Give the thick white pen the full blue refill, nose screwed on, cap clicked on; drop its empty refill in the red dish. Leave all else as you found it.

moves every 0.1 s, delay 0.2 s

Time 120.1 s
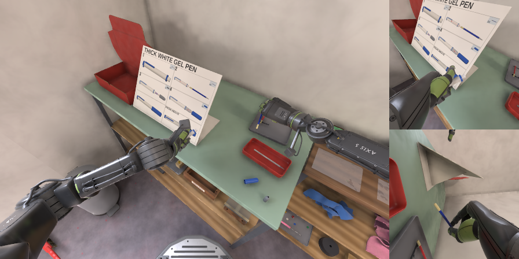C549 R568609375503553585413459528000t515539624i516555626m506544566r490542559l479541554e626574265 L502621339565575516540484410000t554400578i523454556m506456553r488458549l471458546e411605283 E500549

R455484481507510508500t501506498i501494498e493506512
R455486482506512508500i501495498m500500501r500499500l501500501e487514517
R455485482505513508500r500499501e481520521
R456486482504513508500e474527524
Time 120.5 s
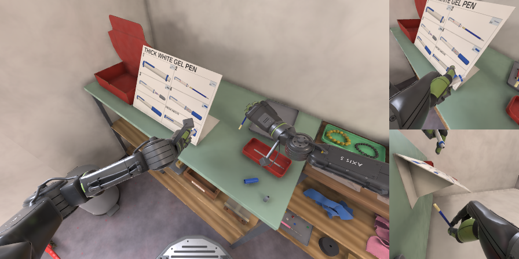C549 R550602367509544589424445534000t515538624i516555626m506544566r490542559l478540553e623578269 L502621339564575518543484411000t554400578i523454556m506456553r488458546l471458545e413605284 E500549

R458485483504513508500t501505499m500500501l500500501e468531525
R459486484504513508500e462533525
R465488486504511507500
R473491489503508505500
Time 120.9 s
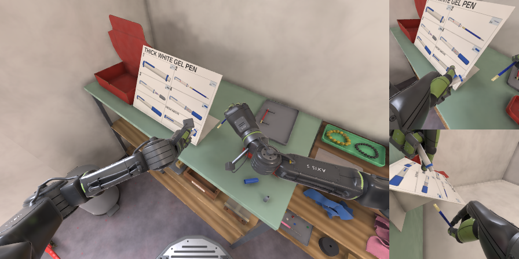C549 R532597360521541589439435544000t515538625i516555626m506544568r490541560l479540554e610590279 L502621339564575518543484411000t554400578i523454556m506456553r488458546l471458545e413605284 E500549

R484493493502505503500
hold
hold
hold
